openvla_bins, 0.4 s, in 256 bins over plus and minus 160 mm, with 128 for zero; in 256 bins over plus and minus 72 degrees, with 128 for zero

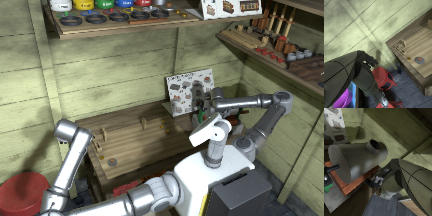R 385 56 1697, -8 82 57, 82 -27 50, 12, tips 16 35 134, 26 62 136, 7 64 135, -11 47 60. L -423 189 1211, -6 82 58, 49 53 -69, 104, tips 9 10 133, 25 -112 135, 7 -113 135, -11 -113 131. Base. Camera 1202, 7 -81 -58

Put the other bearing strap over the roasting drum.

213 105 139 127 144 139 0 128 128 128 128 128 128 128 128 128 128 128 128 128 128 128 128 128 128 255 128 128 128 128 128 128 128 128 128 128 128 128 128 128 128
